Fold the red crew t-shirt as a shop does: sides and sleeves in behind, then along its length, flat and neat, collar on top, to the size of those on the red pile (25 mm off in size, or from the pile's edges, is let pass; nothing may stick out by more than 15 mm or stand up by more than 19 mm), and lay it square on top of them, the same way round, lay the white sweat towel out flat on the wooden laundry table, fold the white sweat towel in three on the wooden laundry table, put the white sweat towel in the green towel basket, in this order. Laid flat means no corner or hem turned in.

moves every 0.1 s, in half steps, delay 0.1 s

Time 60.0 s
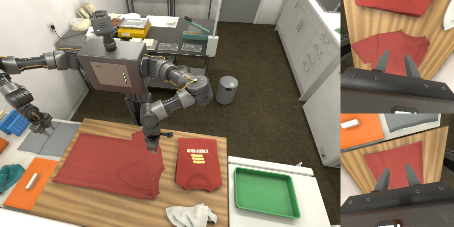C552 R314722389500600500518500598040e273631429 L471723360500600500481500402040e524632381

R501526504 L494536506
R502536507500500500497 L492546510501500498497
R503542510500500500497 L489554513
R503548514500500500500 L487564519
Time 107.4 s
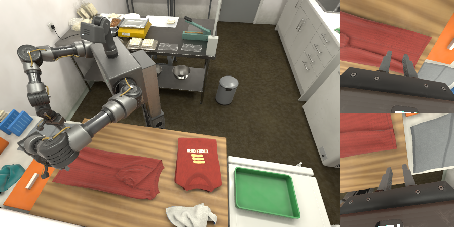C552 R315741406500600500401500516027e305636457 L342741340500600501401500515029e393644322

hold
R501504498 L494504500
R502510494499502502500 L487510500497502501500
R503516491 L478516501
R504520489 L472520501
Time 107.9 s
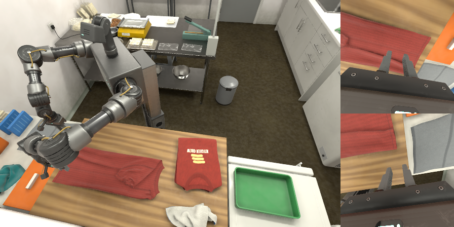C552 R315742406500600500401500516027e306637456 L340742340500600500401500516029e392645323

R505528487 L466526500
R505532485 L460532500
R507538481 L455538501500502500500
R507542479500502500500 L451542501
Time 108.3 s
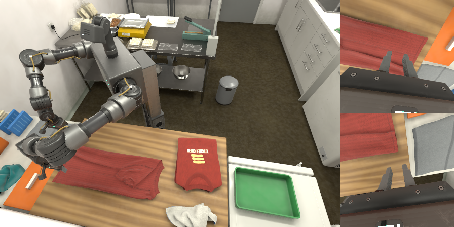C552 R316747403500600500401500516027e307641453 L334747340500600500401500516029e386649326

R509546480e507546481 L451544501
R506544483e502550488 L453544502
R506544483e505550487 L457542501
R505544485 L461544501
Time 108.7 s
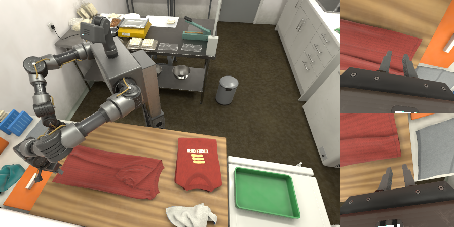C552 R318755399500600500401500517027e309650449 L324756340500600500401500517029e378656333

R505542485e507546486 L464542500
R505542485e508554490 L468542501
R505544487e507548492 L470542500499502502500
R503544491 L471544502
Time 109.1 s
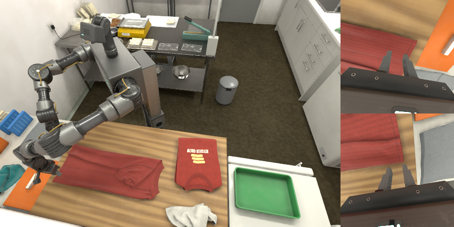C552 R318764396500600500401500517027e310660446 L317764340500600500401500517029e371664341

R501542492 L476542502
R502538488e512546496 L478538501
R503540492 L483538500
R501534496 L487534502
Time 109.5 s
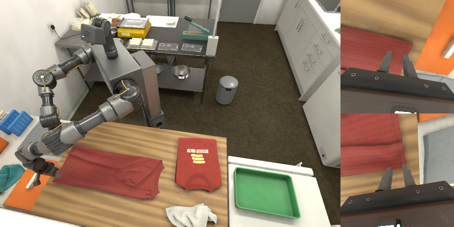C552 R319773394500600500401500517027e313668444 L312773340500600500402500518029e366673348

R501528496 L491530501
R501522496 L494522500
R501516496 L494516500
R501510498 L497512501
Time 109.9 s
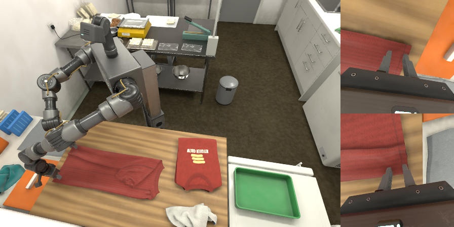C552 R319779393500600500401500517027e315674443 L310779340500600500402500518029e364679355

R500506500
hold
hold
hold
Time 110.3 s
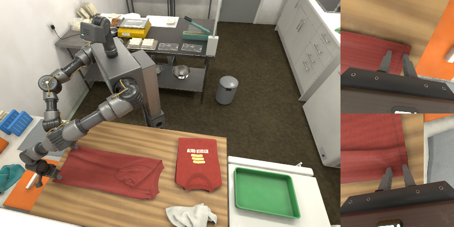C552 R319780393500600500401500517027e316676443 L309780341500600500402500518029e363681357

R499504502 L498504499
R499510504 L496512501
R497518503 L495520502
R495520502 L495522502
R495518502 L496518501
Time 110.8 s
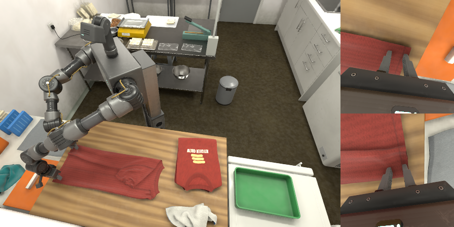C552 R319782393500600500401500517027e316677443 L309782341500600500402500518029e363684359

R499512502 L500514500500500500497
R500508500500502500500 L500510500
R500508500
L500508500
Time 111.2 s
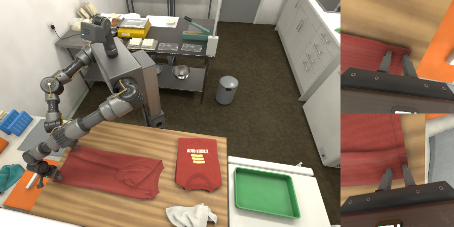C552 R318785393500600500402500517027e317679443 L308784341499600500402499518026e362687363

hold
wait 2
L502508501501500498503
hold
R500506500501500498497 L502508501501500498497
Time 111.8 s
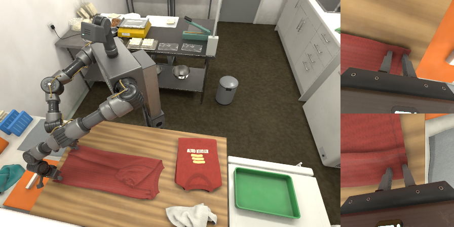C552 R318785393499600500402499518027e317679443 L308784341499600500402499518027e362688363

R502506501
R502506501500500500495 L504508499
R504506499 L506508500500500500497
R504506499501500498496 L509508499500500500494
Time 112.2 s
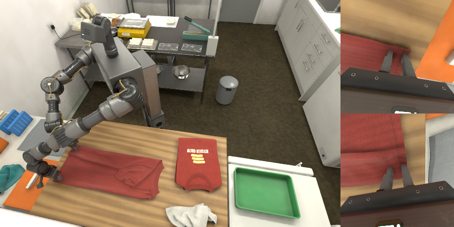C552 R319785393499600500402500518022e317679443 L308784341500600500402500518024e362688363

R504506499501500498500
R504508499501500498496 L507506498501500498496
R506506500 L507508498
R506506500500500500496 L507508498501500498496
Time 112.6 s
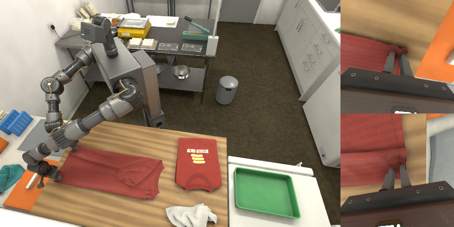C552 R319785393500600500402500518015e317679443 L309784340499600500402499518015e363686361

hold
R505508498501500498497 L509508499501500498497
R505506498
R505506498501500498497 L507508498501498498497
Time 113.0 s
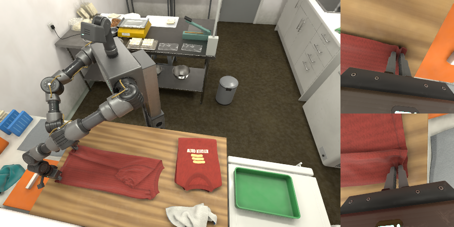C552 R320785393499600500402499518007e317679443 L309784340499600500402499518009e363686359

R505506498 L507508498
R504506499 L509508499
R505508498 L509508499
R505506498
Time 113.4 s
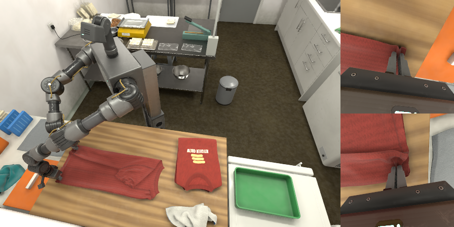C552 R321785393500600500402500518002e317679443 L310784340499600500402499518007e364685358

hold
hold
hold
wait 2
R504498499499498497500 L507500498
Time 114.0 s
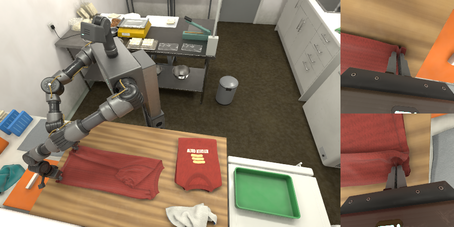C552 R321785393500600500402500518002e317679442 L310784340499600500402499518007e364685357

R504488499e488500510 L509490499501502498500
R503476499498500495500e484496514 L507478498e503484480
R503468499498500493500e482486515 L503468499
R503458499499500491500e483476513 L504458499
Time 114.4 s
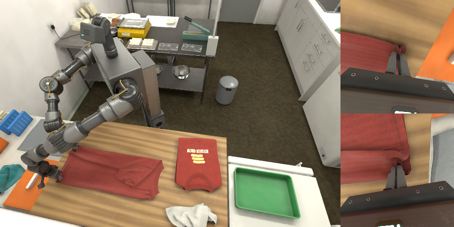C552 R322782392502600499402502518002e315679444 L311782340500600500402500518007e365682355

R506454502499500491500 L506452502
R504450499499500491500 L504448499
R504448499497500490500 L504450499
R503450499498500489500 L505450498
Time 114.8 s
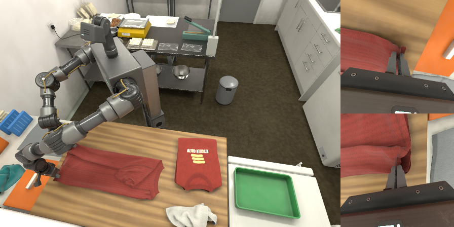C552 R322772393508600498402508517002e312674447 L312772340500600500402500518007e367675349

R502452501500500489500 L504452499
R504458501499500491500 L504458499
R504464501498500493500 L504464501
R504472499498500493500 L503472499
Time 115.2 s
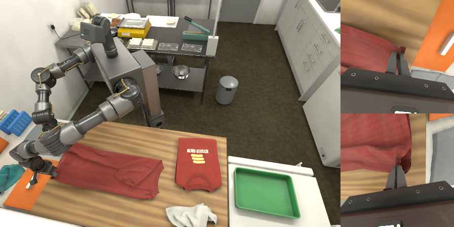C552 R323763393515599497403515517002e308668449 L313763340500600500402500518007e368668344

R500480500 L503480499
R500490500
R500496500501500498500 L499496502
hold
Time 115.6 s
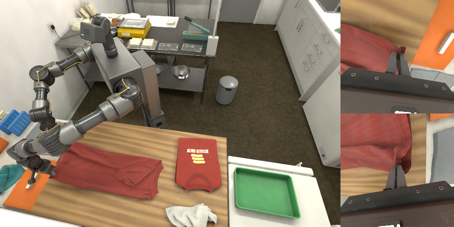C552 R323760393517598496403517517002e306665451 L314760339500600500402500518007e369665343

hold
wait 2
R500494500 L500494500
R501486503501500498500 L500486500500498500500
R501474503499500496500 L500476500
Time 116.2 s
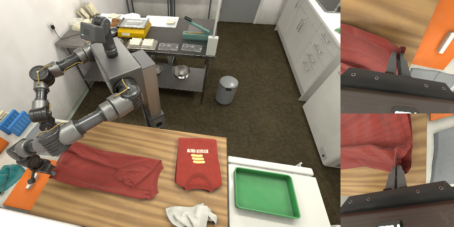C552 R323759392518598497403518517002e307665451 L313760340500600500402500518007e369664343

R501468503498500493500 L500468500
R499458502499500491500 L500460500
R501452504498500489500 L500452500
R501444503498500487500 L500444500
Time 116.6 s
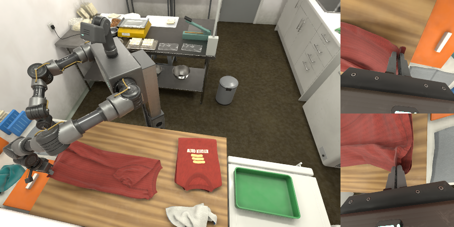C552 R323753393522598496404522517002e305662453 L313754340500600500402500517007e370661342

R501442504498500487500 L502440501
R501438503498500487500 L502438501
R501442503497500486500 L502442501
R501444503497500486500 L502444501
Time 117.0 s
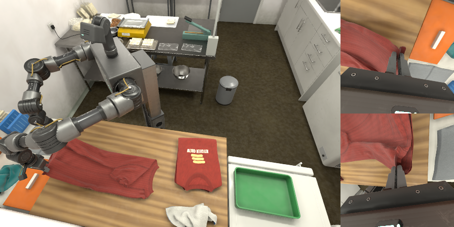C552 R323742393530595495406531517002e302656456 L313742339500600500402500517007e371653340

R501446503498500487500 L500446500
R502448501498500489500 L500450500e505456504
R502450501498500489500 L502452501e506448506
R506452500500500489500 L507450498499500502500
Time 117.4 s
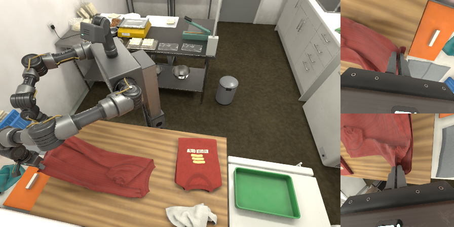C552 R324731393538592493409539516002e300651459 L314732339500600500402500517007e373646340

R513452498500500489500 L513450498501500504500
R527454497499500491500 L525452494502500507500
R536456494499500491500 L535456491503500510500
R543464492499500491500 L541464492502500511500
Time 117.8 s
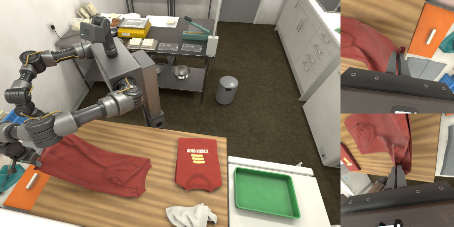C552 R326722393545589492412545516002e300647461 L316722339498600500402498518007e378637337

R546474491499500491500 L545474493502500511500
R545488493498500493500 L545486493502500511500
R543496492498500493500 L543496494502500511500
R543500492499500491500 L543500492502500511500
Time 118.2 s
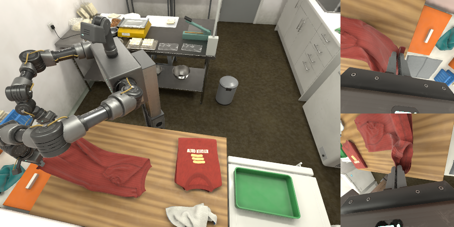C552 R335716392549587491415550516002e300647461 L325716338490599502402489517007e391634327

R543500492499500491500 L543500492502500511500
R548500492498500493500 L546500491503500510500
R550500492498500493500 L550500492503500510500
R551500493498500493500 L552500491502500511500
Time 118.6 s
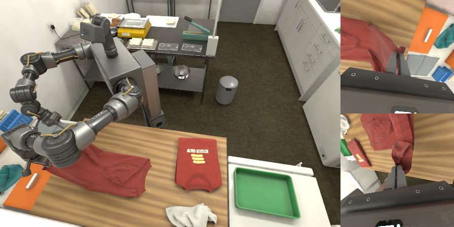C552 R343716390554584490418554515002e300650459 L333717336482598503403482517007e403635319

R550502491498500493500 L552500491502500511500
R553502489498500493500 L554502492502500511500
R555502490498500493500 L555502490503500510500
R558502491 L557502489503500510500
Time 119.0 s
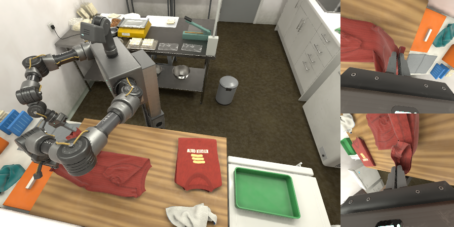C552 R354716388557581490420558515002e302654457 L344717334474597504405474517007e418637312

R559502489498500495500 L559502489502500511500
R561502490498500493500 L561502490502500511500
R561504490 L561504490502500511500
R557504491499500496500 L557504491503500510500
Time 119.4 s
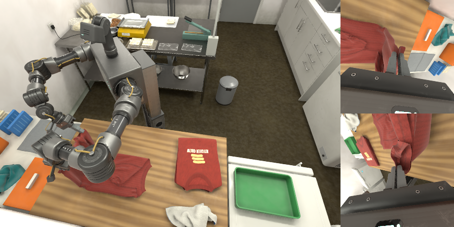C552 R365717386560579489422562514002e304658454 L355717332467594506407467516007e435641308

R552504491 L552504491503500510500
R543502492499500496500 L543502492502502507500
R536502494 L536502494502502507500
R527502497499500497500 L527502497501500504500
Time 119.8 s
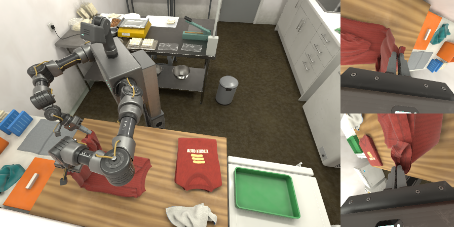C552 R376718384562577489424563514002e307661449 L366718330461592507410460516007e450646307

R520502499 L520502499
R511500500 L511500500
hold
hold
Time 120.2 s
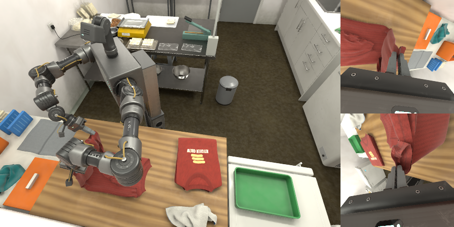C552 R380718384563577488424564513002e309663448 L370718329459591507410458516007e457648307

hold
hold
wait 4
L497500501
R497500501 L495500502501502503500 B500500501
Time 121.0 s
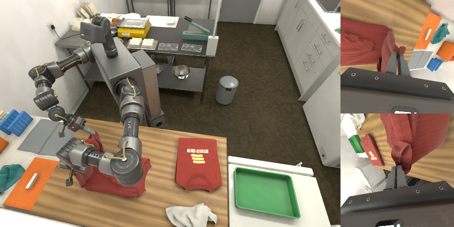C552 R380718384563577488424564513002e309663448 L370718329459591507410459516007e457648307

B500500503
B500500505
R499500502500502500500 L497498501 B500500506
R497500503 L494500504 B500500508
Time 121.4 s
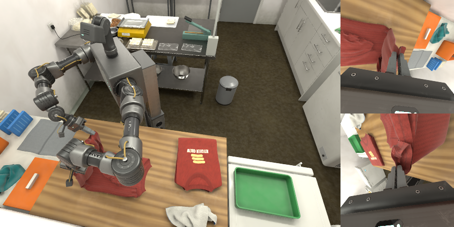C552 R380718383563577489424564513002e309663447 L371718329458591508411458516007e458649307

R494500504500502500500 L490500505500502500500 B500500509
R492498505500502500500 L487500506 B500500510
R489498507500504500500 L483498507500504500500 B500500510
R489500507500504500500 L482498508 B500500511
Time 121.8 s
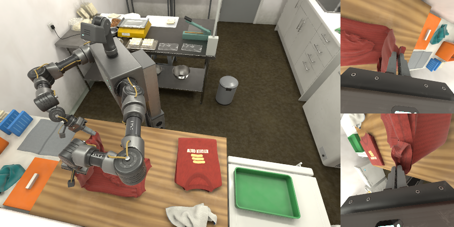C552 R382718383563577490424564512002e308663445 L372718329458591507411458515007e459648308

R487500508500504500500 L480498510500504500500 B500500513
R487500508500504500500 L480500510500504500500 B500500514
R486498510500506500500 L477500511500506500500 B500500515
R486500510500506500500 L474500512500506500500 B500500516
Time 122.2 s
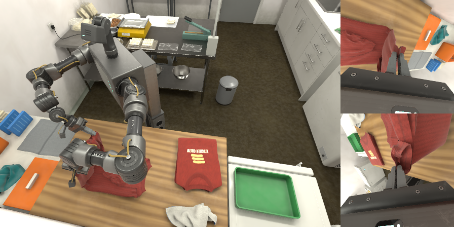C552 R382718383563577490424564512002e307664444 L373718328459591507410458514007e460647308

R483500511500506500500 L470498513500506500500 B500500518
R481500510500506500500 L467498514499506502500 B500500518
R479500511500506500500 L467498514499508502500 B500500519
R481500512501508498500 L465500515500508500500e458488500 B500500519
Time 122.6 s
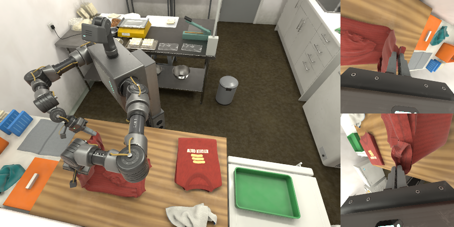C552 R383718382563577490424564511002e305664441 L374718328459591507410458513007e462646309

R478500513501508498500 L463500514500508500500 B500500521
R477500515500508500500 L460500515500508500500 B500500521
R474500514500508500500 L462500516500508500500 B500500522
R476498513500508500500 L460498517500508500500 B500500522
